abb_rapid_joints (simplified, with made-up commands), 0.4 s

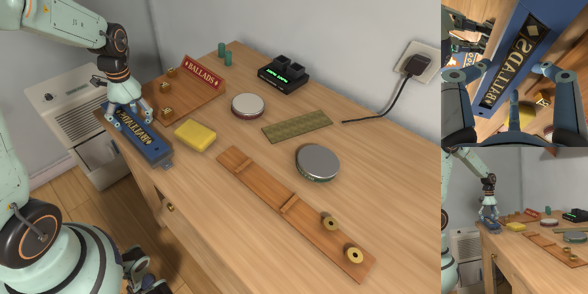R joints -31 5 118 -5 51 34, 320 193 1034, -2 -2 -100, 100 1 -2, 72, tips 0 -52 147, 34 20 146, -35 19 146. Torso joints 277. Base. Camera 139 -393 1577, 43 46 -78, 73 -68 0
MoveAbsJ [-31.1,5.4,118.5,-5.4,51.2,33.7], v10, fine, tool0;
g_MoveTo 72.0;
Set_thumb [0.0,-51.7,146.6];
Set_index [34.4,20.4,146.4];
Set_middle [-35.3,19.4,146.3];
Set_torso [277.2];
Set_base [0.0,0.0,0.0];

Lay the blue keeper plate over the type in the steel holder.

MoveAbsJ [-31.2,6.3,119.1,-5.5,50.0,34.1], v30, fine, tool0;
g_MoveTo 56.9;
Set_thumb [0.0,-27.2,142.4];
Set_index [19.4,1.8,140.4];
Set_middle [-24.1,2.6,141.3];
